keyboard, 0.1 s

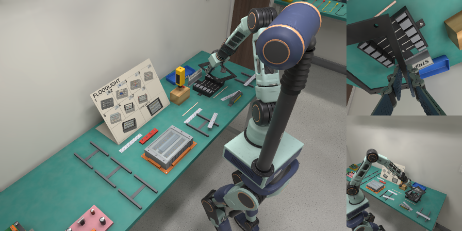R 206 967 1407, -25 84 47, -87 2 -50, 13. Base. Camera 1112, -1 69 72, 100 1 0

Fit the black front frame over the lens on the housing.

> a9 r3 s18 e3 x13
